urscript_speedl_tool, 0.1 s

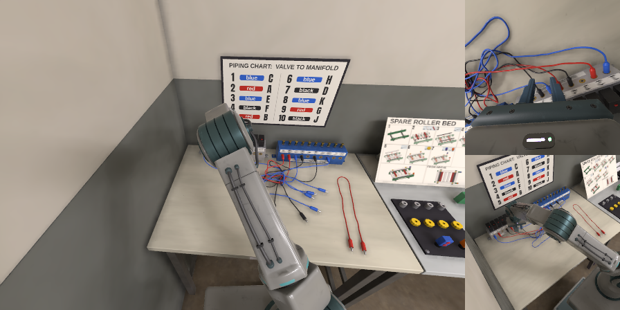R -1 605 677, 8 98 18, -89 -1 46, 30. Base. Camera 706, 0 66 75, 100 0 0

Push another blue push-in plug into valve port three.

speedl(in_tool([-0.004, -0.261, -0.005, 0.21, 0.03, 1.10]), a=5)
rq_move(186)
set_base([0.000, 0.000, 0.00])
